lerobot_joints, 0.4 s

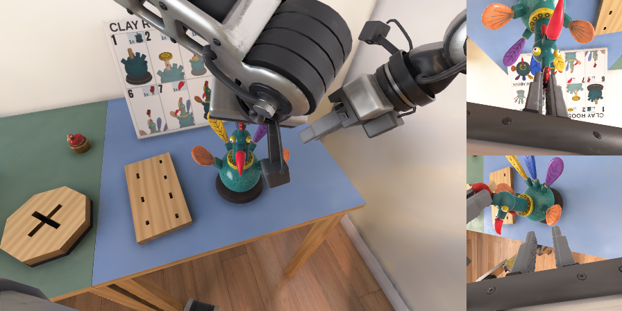R joints 104 46 -103 115 -71 50 -159, 407 -48 201, 7 56 -82, 69 -62 -36, 23. L joints 119 14 -108 124 -101 92 117, 398 68 221, 57 27 -77, -23 96 16, 6. Torso joints 358. Base. Head 13 50. Camera 115 18 467, 62 15 -77, 23 -97 0
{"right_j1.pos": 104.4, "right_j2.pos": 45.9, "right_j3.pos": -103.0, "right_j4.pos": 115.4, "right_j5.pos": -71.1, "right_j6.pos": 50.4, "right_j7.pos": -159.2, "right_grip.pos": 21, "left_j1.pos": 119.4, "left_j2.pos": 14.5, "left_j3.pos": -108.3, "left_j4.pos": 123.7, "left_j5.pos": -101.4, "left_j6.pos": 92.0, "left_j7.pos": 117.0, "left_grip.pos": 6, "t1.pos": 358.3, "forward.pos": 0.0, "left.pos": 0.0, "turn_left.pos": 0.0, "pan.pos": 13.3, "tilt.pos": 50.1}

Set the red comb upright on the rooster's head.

{"right_j1.pos": 104.4, "right_j2.pos": 45.9, "right_j3.pos": -103.0, "right_j4.pos": 115.3, "right_j5.pos": -71.1, "right_j6.pos": 50.4, "right_j7.pos": -159.2, "right_grip.pos": 21, "left_j1.pos": 120.4, "left_j2.pos": 16.8, "left_j3.pos": -105.6, "left_j4.pos": 121.7, "left_j5.pos": -97.3, "left_j6.pos": 91.9, "left_j7.pos": 112.1, "left_grip.pos": 0, "t1.pos": 358.3, "forward.pos": -0.1, "left.pos": 0.0, "turn_left.pos": 0.0, "pan.pos": 13.3, "tilt.pos": 50.1}
